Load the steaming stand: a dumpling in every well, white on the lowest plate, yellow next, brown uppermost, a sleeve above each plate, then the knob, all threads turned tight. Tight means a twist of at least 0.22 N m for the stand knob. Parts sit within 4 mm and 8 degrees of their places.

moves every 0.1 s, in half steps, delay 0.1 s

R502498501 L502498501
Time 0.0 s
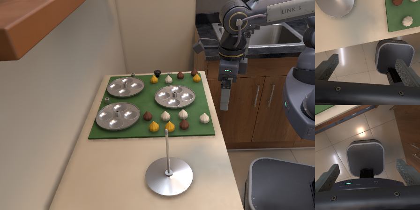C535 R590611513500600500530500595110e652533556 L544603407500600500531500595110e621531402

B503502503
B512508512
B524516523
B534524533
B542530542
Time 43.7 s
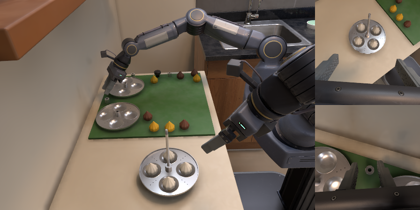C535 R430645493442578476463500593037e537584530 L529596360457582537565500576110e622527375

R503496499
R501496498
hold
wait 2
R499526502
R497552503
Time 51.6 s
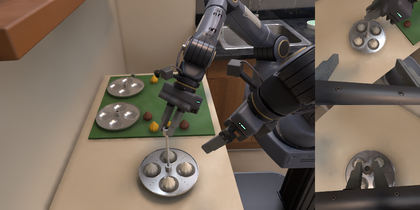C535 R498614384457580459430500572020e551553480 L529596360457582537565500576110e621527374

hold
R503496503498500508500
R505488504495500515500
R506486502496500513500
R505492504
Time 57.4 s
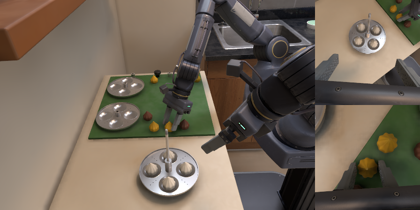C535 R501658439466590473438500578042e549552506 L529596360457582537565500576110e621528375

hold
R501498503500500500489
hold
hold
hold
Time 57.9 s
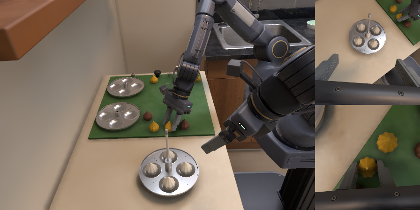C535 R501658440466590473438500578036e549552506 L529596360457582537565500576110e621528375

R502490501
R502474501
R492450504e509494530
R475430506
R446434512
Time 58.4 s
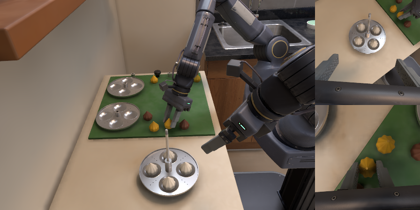C535 R501652440466590473438500578033e551551509 L529596360457582537565500576110e621528375

R417460517500502500500
R396484521
R394496520
R392498521
R394498520499502502500
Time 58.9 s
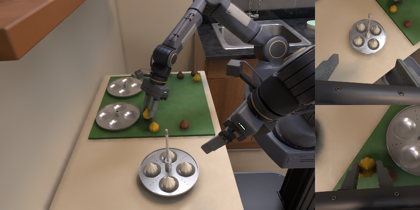C535 R475643444466590473438500579032e542562514 L529596360457582537565500576110e621528375

R394498520e458570482
R394496520499502502500
R412498519
R439496514499502502500
R468496506
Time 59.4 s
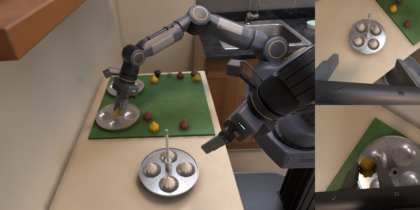C535 R450643449466590473439500579032e534577508 L529596360457582537565500576110e622528375

R489496503
hold
hold
R501524503
R503550505
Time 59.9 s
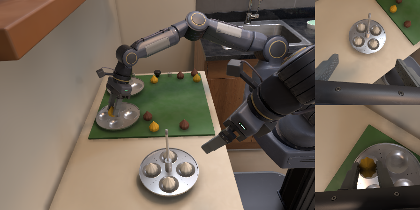C535 R445643449465590473440500580032e533581505 L529596360457582537565500576110e622528375

R504558506
R503548505
R504534501
R504518501500500500515
R501506503
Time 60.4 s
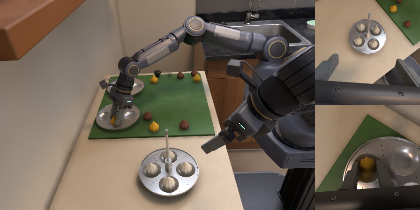C535 R446656450465590473440500580032e531585506 L529596360457582537565500576110e622528375

R501502503
hold
hold
hold
R502480501
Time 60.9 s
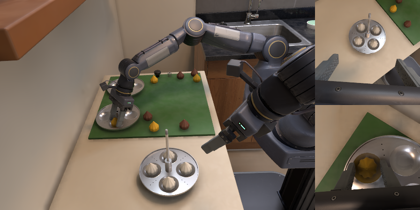C535 R446657450465590474440500580047e531586506 L529596360457582537565500576110e622528375

R504460499
R520440496500502500500
R542430493500504500500e521444520
R568448486500508500500
R588476481500514500500
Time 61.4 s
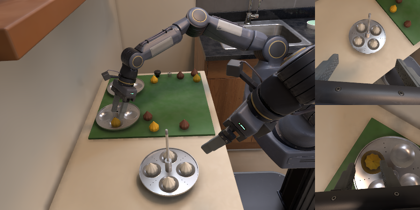C535 R454644448464590475443500582047e536573509 L529596360457582537565500576110e622528375

R597496479500516500500
R600500478500516500500
R597502479501514498500
R593502480501514498500e534450486
R570502487500510500500e525466489
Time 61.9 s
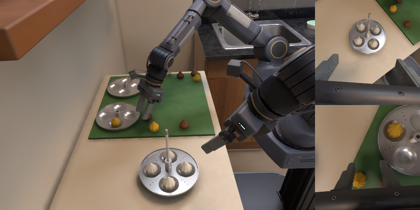C535 R480643442461590480455499589047e547555508 L529596360457582537565500576110e621528375

R547502492498506499500e516478490
R524500497
R506498500500502500500
hold
R502500501
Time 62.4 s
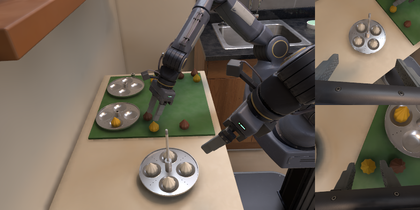C535 R486644441460590481458500591047e549552506 L529596360457582537565500576110e621527375

hold
R501502503
R501524503
R501550503
R504556501
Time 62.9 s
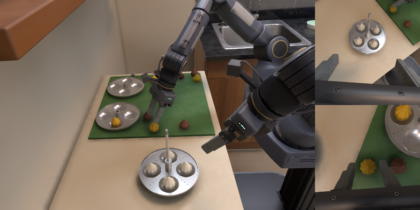C535 R485649441460590481458500591047e548554505 L529596360457582537565500576110e621527375

R504548501500500500495
R504532501
R502518501
R501508503
hold
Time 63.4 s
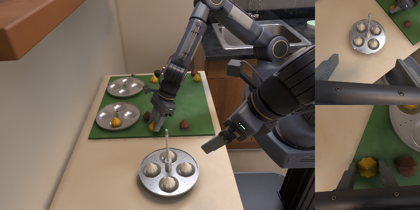C535 R486658441460590481458500591042e545557502 L529596360457582537565500576110e621527375

R501498503
R502498501500500500489
hold
hold
hold
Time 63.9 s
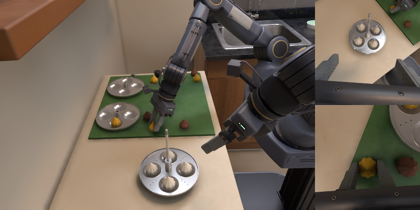C535 R486658441460590482458500591035e545557502 L529596360457582537565500576110e621527375

R501492503
R501480503
R498460506
R492438510
R475432525500504500500
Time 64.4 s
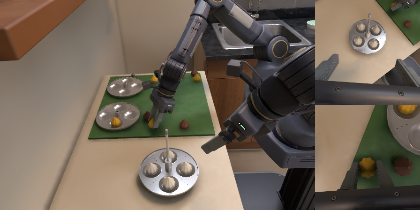C535 R485652442460590482458500591033e546555503 L529596360457582537565500576110e621527375

R454452544500510500500
R435472559500514500500e490518530
R431488564500516500500e483528526
R433496562500516500500
R438498555499516502500
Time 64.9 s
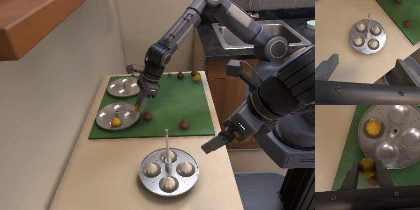C535 R470643455459590486468500595033e546556511 L529596360457582537565500576110e621528375

R452500545499514502500
R467498531500508500500
R484498518500504500500
hold
R501498503
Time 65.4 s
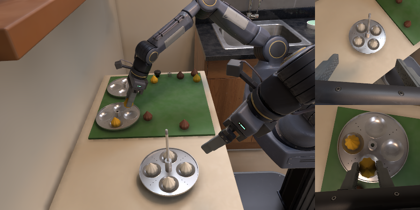C535 R460643463458590490476500597033e543561513 L529596360457582537565500576110e622528375

hold
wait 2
R502524501
R501550503
R503560503
R503548503
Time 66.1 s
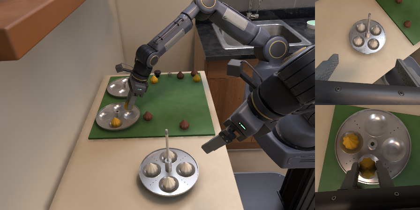C535 R459650463458590490476500597033e541564512 L529596360457582537565500576110e622528375

R504532501
R502520501500500500514
R502508501
hold
hold
